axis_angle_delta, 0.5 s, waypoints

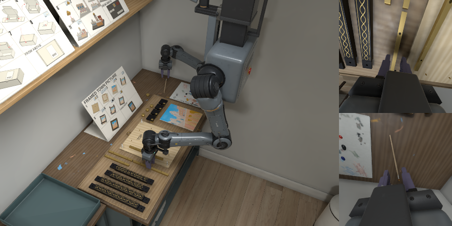R 534 -399 92, 0 1 -100, 94 34 0, 35. L 267 343 49, 0 0 -100, 0 -100 0, 30. Base. Camera -240 1229 1370, 30 -67 -68, -90 -43 2

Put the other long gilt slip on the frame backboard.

right position: 0.0 0.0 0.0; rotation: -0.85 0.33 -0.41 0.1
left position: 0.0 0.1 -2.8; rotation: 0.26 0.88 -0.40 0.1
